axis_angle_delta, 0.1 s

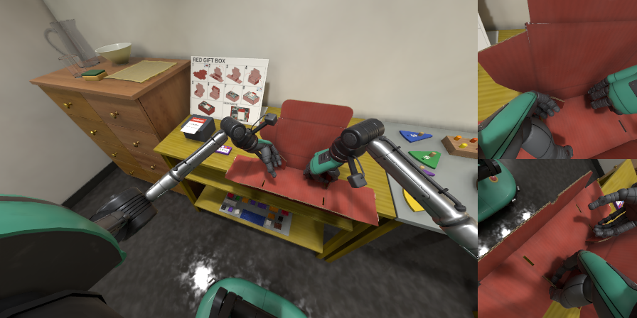R 547 -97 762, 24 -47 -85, 1 88 -48, 25, tips 15 39 124, 21 54 123, 4 104 126, -12 107 122, -28 104 102. L 527 77 781, -28 -57 -77, -94 1 34, 63, tips 15 -8 125, 21 -85 125, 4 -86 125, -13 -88 121, -28 -89 109. Base. Camera 165 34 1222, 60 30 -74, 37 -92 -8

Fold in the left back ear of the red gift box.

right position: 0.3 -0.4 -1.2; rotation: -0.95 0.32 0.05 2.3; gripper: 1.0; thumb: -0.4 1.1 -0.4; index: 0.0 -0.6 -0.2; middle: -0.1 0.4 -0.1; ring: 0.0 0.0 0.0; little: 0.0 -0.1 0.0
left position: -1.1 2.5 0.0; rotation: 0.05 0.20 -0.98 0.2; gripper: 6.4; thumb: 0.0 0.0 0.0; index: 0.0 -0.1 0.0; middle: 0.0 -0.1 0.0; ring: 0.0 0.0 0.0; little: 0.0 0.0 0.0
base: 0.0 0.0 0.0
